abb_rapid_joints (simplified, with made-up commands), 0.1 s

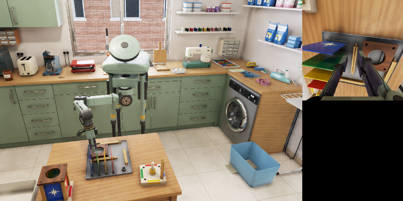R joints 73 92 -78 103 98 -93 -78, 710 -152 872, 10 12 -99, -93 -33 -13, 27. Torso joints 603. Base. Camera 1873 257 1803, -90 -2 -43, -3 100 2
MoveAbsJ [72.7,92.1,-78.0,103.2,97.5,-92.8,-78.5], v10, fine, tool0;
g_MoveTo 27.4;
Set_torso [603.5];
Set_base [0.0,0.0,0.0];

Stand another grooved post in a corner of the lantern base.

MoveAbsJ [71.4,89.1,-81.9,100.3,98.0,-92.3,-76.1], v300, fine, tool0;
